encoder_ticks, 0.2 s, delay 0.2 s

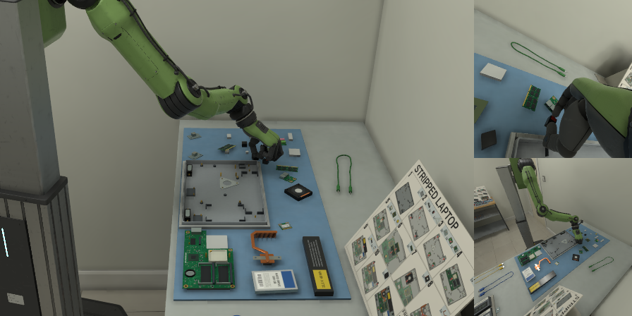R joints 0 38 69 -72 95, 355 -566 49, 1 -2 -100, -11 -99 1, 5, tips 18 32 107, 18 59 109, 6 44 65, -10 42 58. Torso joints 873. Base. Camera -1247 -812 978, 85 18 -49, 22 -97 4
2044,2477,2829,1232,3134,5,18,32,107,18,59,109,6,44,65,-10,42,58,873,0,0,2048

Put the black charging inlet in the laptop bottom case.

2145,2449,2756,1093,3295,0,18,35,105,18,55,107,6,44,65,-10,42,58,873,0,0,2048
